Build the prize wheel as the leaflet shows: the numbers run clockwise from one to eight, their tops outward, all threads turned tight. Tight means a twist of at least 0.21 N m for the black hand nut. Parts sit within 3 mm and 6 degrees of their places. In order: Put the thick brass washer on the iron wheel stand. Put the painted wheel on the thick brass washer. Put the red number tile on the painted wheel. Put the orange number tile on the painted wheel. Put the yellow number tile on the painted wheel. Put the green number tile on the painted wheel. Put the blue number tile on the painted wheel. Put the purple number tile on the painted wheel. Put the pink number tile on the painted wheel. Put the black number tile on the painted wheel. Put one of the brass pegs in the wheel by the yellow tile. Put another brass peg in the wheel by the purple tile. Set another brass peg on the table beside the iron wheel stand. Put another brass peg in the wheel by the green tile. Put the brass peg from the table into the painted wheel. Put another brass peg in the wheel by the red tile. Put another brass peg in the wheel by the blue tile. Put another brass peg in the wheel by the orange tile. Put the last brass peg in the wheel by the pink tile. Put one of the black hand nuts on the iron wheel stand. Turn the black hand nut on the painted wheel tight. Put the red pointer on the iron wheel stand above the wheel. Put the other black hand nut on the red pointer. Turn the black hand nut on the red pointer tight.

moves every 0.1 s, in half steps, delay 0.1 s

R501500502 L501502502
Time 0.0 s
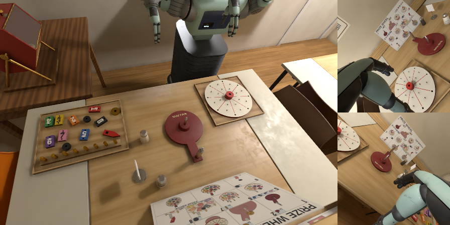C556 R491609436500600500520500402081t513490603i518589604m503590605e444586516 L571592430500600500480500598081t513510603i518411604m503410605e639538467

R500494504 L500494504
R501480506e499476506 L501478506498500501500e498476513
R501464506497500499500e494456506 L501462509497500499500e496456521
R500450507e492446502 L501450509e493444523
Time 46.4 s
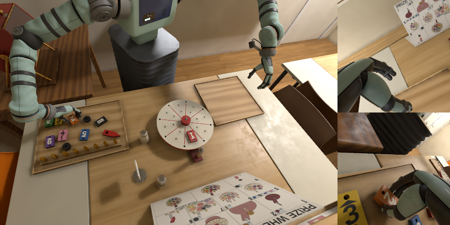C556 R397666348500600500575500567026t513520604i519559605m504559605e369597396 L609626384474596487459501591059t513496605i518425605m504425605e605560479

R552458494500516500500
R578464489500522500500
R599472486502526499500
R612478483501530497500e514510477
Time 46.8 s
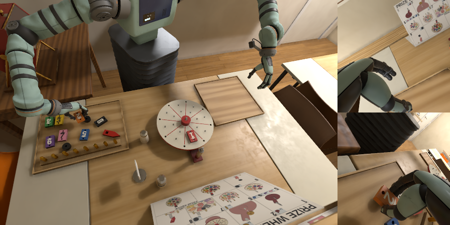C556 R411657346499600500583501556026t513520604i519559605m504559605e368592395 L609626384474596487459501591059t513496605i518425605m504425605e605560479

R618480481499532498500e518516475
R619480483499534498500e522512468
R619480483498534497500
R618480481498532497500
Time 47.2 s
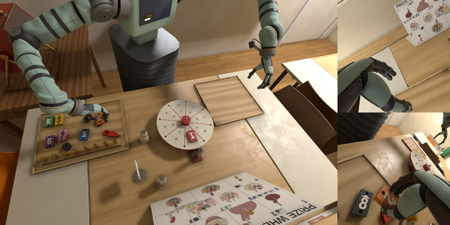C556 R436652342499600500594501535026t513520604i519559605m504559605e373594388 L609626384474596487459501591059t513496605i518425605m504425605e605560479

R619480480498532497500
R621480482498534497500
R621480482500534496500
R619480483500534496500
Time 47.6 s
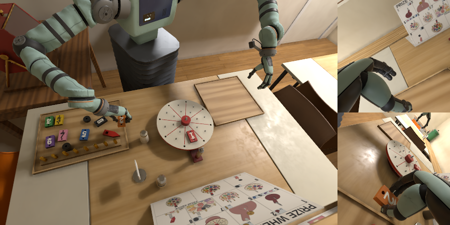C556 R462648338499600500599501511026t513520604i519559605m504559605e381595377 L609626384474596487459501591059t513496605i518425605m504425605e605560479

R619480483499534498500e570526445
R619480480499534498500e581532448
R619478480498532497500e588532453
R621478482496532498500e598530456
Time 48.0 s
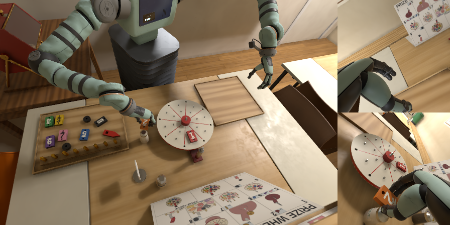C556 R488644333500600501599500486026t513520604i519559605m504559605e396600365 L609626384474596487459501591059t513496605i518425605m504425605e605560479

R619486483496532498500
R614494484498532497500
R595518486499528498500
R572544491497520499500
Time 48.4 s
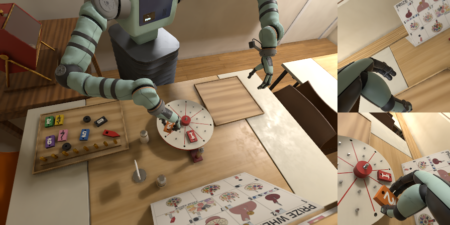C556 R513642329501600501593500463026t513520604i519559605m504559605e418606357 L609626384474596487459501591059t513496605i518425605m504425605e605560479

R543558494497512499500
R521556499t504529489
R506536501
hold
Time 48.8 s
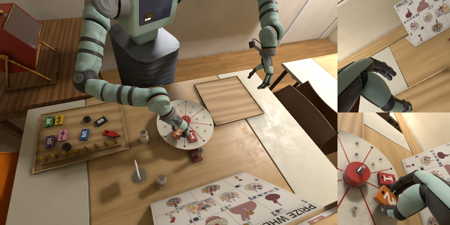C556 R521653328500600500590500456026t513520604i519559605m504559605e429613358 L609626384474596487459501591059t513496605i518425605m504425605e605560479

hold
hold
R500504500497504499500
R499506498
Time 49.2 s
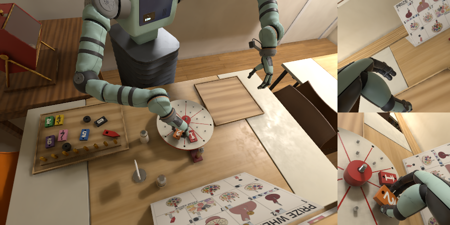C556 R522653328501600500590499456026t513520604i519559605m504559605e429614358 L609626384474596487459501591059t513496605i518425605m504425605e605560480

R500504500498504501500
R498502501
R498500501500500500500
hold
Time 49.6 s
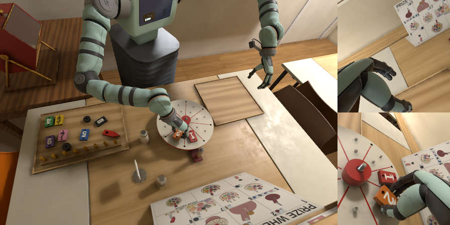C556 R522654328500600498589499454026t514520604i519559605m504559605e430614358 L609626384474596487459501591059t513496605i518425605m504425605e605560479

hold
hold
R498504501
R498508501
R499512503
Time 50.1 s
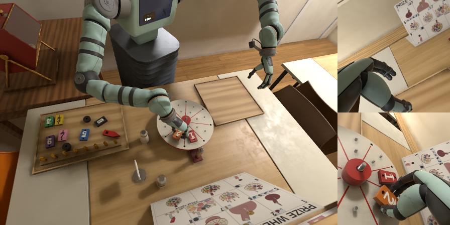C556 R521654328500600499589499454026t514520604i519559605m504559605e430614358 L609626384474596487459501591059t513496605i518425605m504425605e605560479

R499514503
R498516501
R498510501
hold
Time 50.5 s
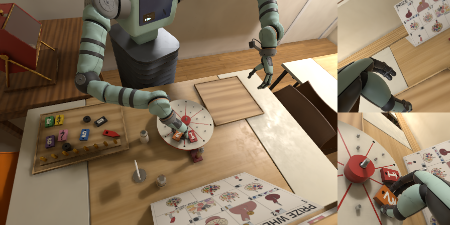C556 R521657328500600499589499454026t514520604i519559605m504559605e430615359 L609626384474596487459501591059t513496605i518425605m504425605e605560479

hold
Rt502515496i499490497m500494498
Rt499500500i500499500m500499500
Rt500499500i500501500m500501500
Rt500499500i500502500m500502500
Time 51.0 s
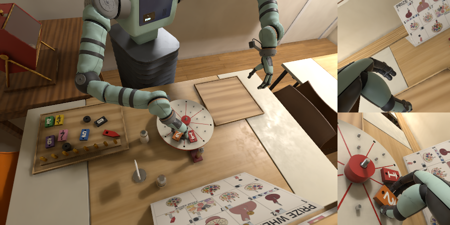C556 R521657328500600499589499454029t513518605i519559605m504559605e430615359 L609626384474596487459501591059t513496605i518425605m504425605e605560479

Rt500499500i500502500m500503500
Rt500498500i500503500m500503500
Rt500491500i500508500m500507500
Rm500505500
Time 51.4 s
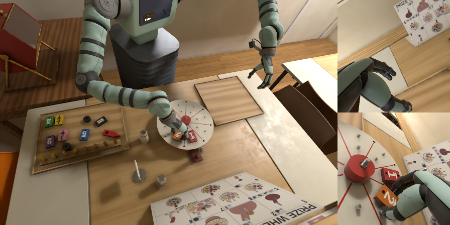C556 R521657328500600499589499454033t513517604i519562605m504563605e430615359 L609626384474596487459501591059t513496605i518425605m504425605e605560479

Rt499491500i499504500m499503500
Ri499500500
R499492503
R498478501
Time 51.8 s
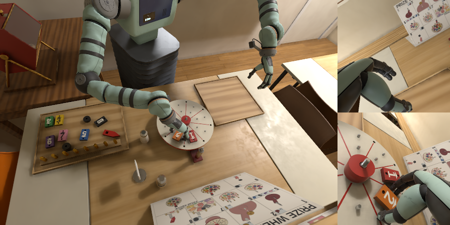C556 R521657328500600499589499454047t513508605i518568605m503567605e430615359 L609626384474596487459501591059t513496605i518425605m504425605e605560479

R498460501t500502500
R495446503t500504500
R479438504500502500500
R455440507500508500500
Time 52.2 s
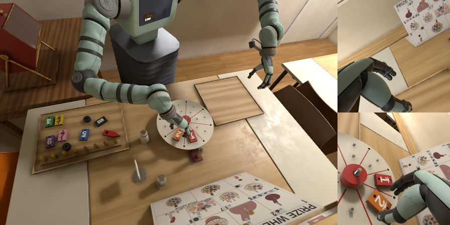C556 R521647328501600498589499454045t513510605i518567605m503567605e429612357 L609626384474596487459501591059t513496605i518425605m504425605e605560479

R429456511500512500500
R406482515500516500500
R390506516501518502500
R384518517503520501500e395476539
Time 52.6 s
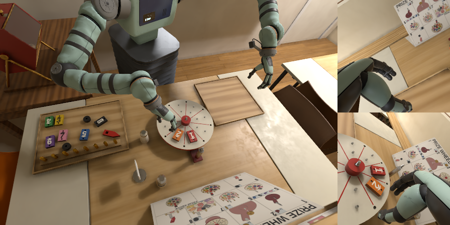C556 R504640330501600498584498445044t513511605i518567605m503567605e414605357 L609626384474596487459501591059t513496605i518425605m504425605e605560479

R384522517503520501500e397472547
R383524516501520502500
R381524517501520502500
R382526519500520500500
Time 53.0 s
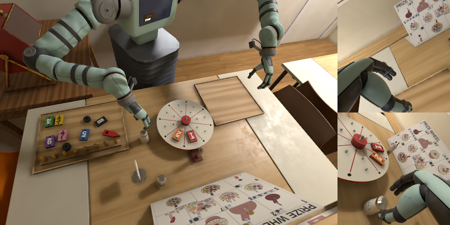C556 R479644334501600498574498433044t513511605i518567605m503567605e392598367 L609626384474596487459501591059t513496605i518425605m504425605e605560480

R382526519500520500500e424444568
R382524519501520502500e431456575
R382524519501520502500e439476584
R381524517501520502500e443486591
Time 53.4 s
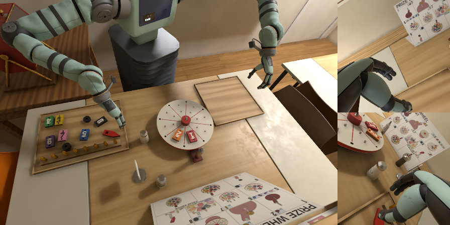C556 R454648337501600499564498423044t513511605i518567605m503567605e374586383 L609626384474596487459501591059t513496605i518425605m504425605e605560479

R379526518501522502500
R381526517501522502500
R381524517499520503500
R379524518499520503500
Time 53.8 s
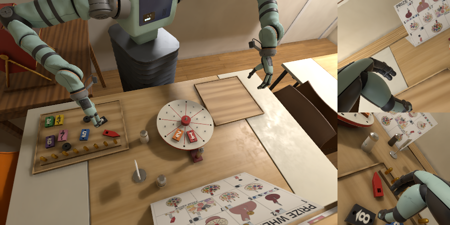C556 R428653341501600500551499414044t513511605i518567605m503567605e364584403 L609626384474596487459501591059t513496605i518425605m504425605e605560479

R379524518501522502500e482494582
R381522517501522502500e489520589
R381522517499520503500e498544593
R384524517499520503500e509556591
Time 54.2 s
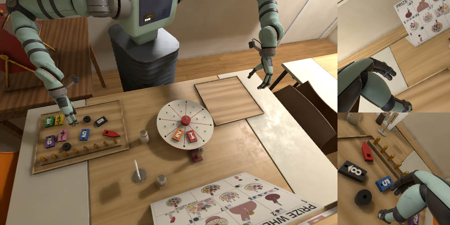C556 R402658344500600500537500407044t513511605i518567605m503567605e360584421 L609626384474596487459501591059t513496605i518425605m504425605e605560479

R398522518501518502500e511548568
R420518514500514500500e512536547
R449512508500510500500e510526527
R476506503e507520512
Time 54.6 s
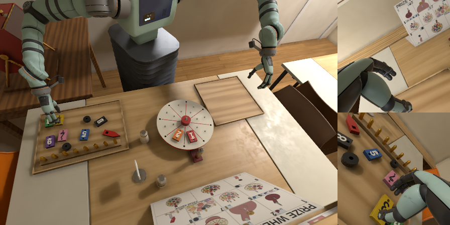C556 R382662347501600500526500403044t513511605i518567605m503567605e361593436 L609626384474596487459501591059t513496605i518425605m504425605e605560479

Re502506503
hold
hold
R500506500t500495500i500506500m500506500
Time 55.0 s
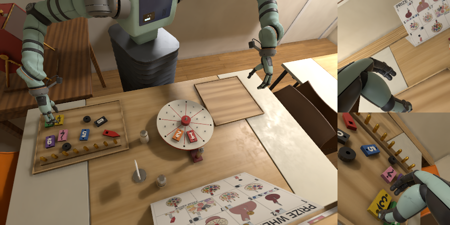C556 R381662347500600500525500403044t513511605i518567605m503567605e362596438 L609626384474596487459501591059t513496605i518425605m504425605e605560479

R500510500t500489500i500511500m500511500
R499510503t500490500
R499512503
R500512500500498500500
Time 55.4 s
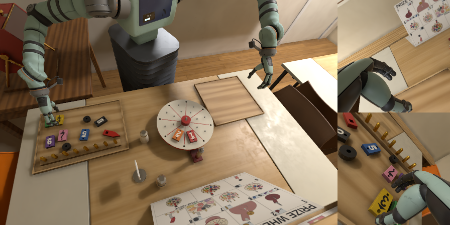C556 R381664347500600500525500403063t513502605i518577605m503577606e363597438 L609626384474596487459501591059t513496605i518425605m504425605e605560479

R500514500
R500522500
R501526502
R501518502
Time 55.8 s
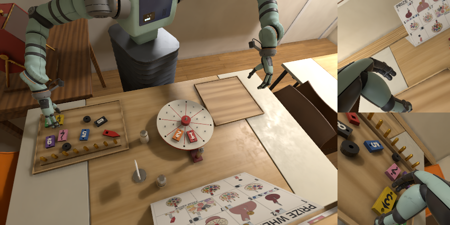C556 R381668347500600500526500403065t513501605i518578605m503578605e363599437 L609626384474596487459501591059t513496605i518425605m504425605e605560479

hold
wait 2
Rt500504500i500495500m500495500
hold
Rt500504500i500495500m500495500
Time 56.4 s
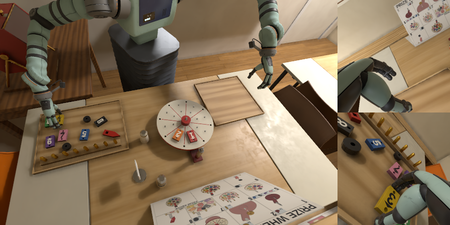C556 R381669347500600500526500403064t513501605i518577605m503577605e364600437 L609626384474596487459501591059t513496605i518425605m504425605e605560479

Rt500504500i500495500m500495500
Rt500504500i500495500m500495500
Rt500504500i500495500m500495500
Rt500499500i500499500m500498500
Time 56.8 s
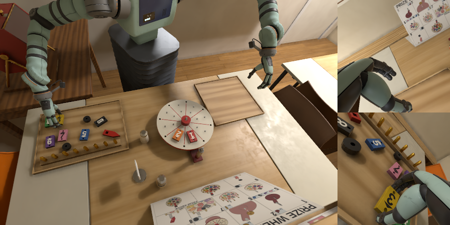C556 R381669347500600500526500403053t513506605i518571605m503571606e364600437 L609626384474596487459501591059t513496605i518425605m504425605e605560479

Rt500511499i500494499m500497499
Rt501523497i500487498m500494498
Rt502532494i499481497m500490498
hold
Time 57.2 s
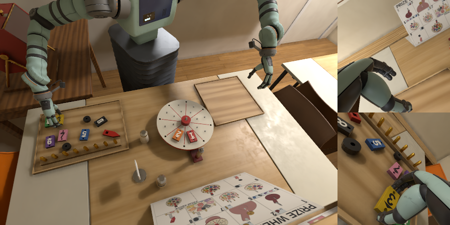C556 R381669347500600500526500403049t513507604i518569605m503569605e364600437 L609626384474596487459501591059t513496605i518425605m504425605e605560479

Rt502532493i499479496m500488497
hold
hold
hold
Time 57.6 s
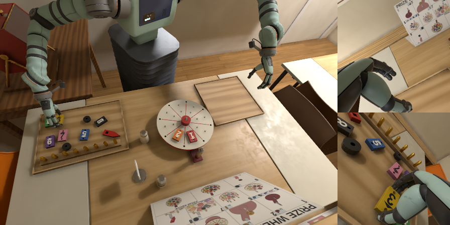C556 R381669347500600500526500403048t513508604i517568605m503569605e364600437 L609626384474596487459501591059t513496605i518425605m504425605e605560479

R498494501
R501482502
R513468502500496500500
R528458499500490500500
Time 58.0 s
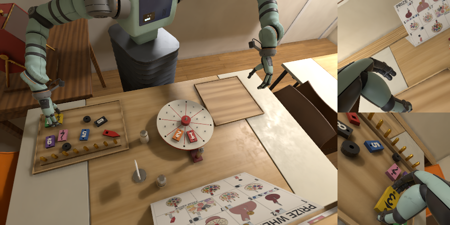C556 R381666347500600500526500403048t513508605i517568605m503569605e363599437 L609626384474596487459501591059t513496605i518425605m504425605e605560479

R555460497500480500500
R580468496500470500500
R600476495500464500500
R615482495500460500500e500502446
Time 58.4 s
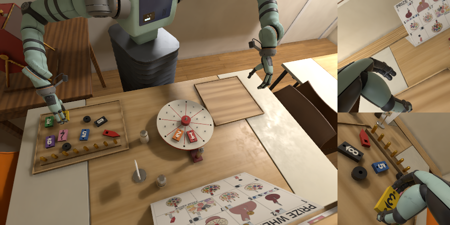C556 R395658346499600500542501409048t513508605i517568605m503569605e361593433 L609626384474596487459501591059t513496605i518425605m504425605e605560479

R619486495501458497500
R619488495501456497500
R619486495502456499500
R621486494502458499500
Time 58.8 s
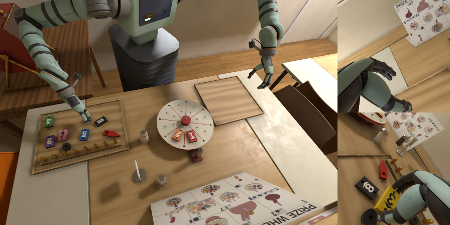C556 R421654345499600500569501427048t513508605i517568605m503569605e362593420 L609626384474596487459501591059t513496605i518425605m504425605e605560479

R621486494501458497500
R619486495501456497500e538500397
R621484494502456499500e549502392
R621484494502456499500e561504392
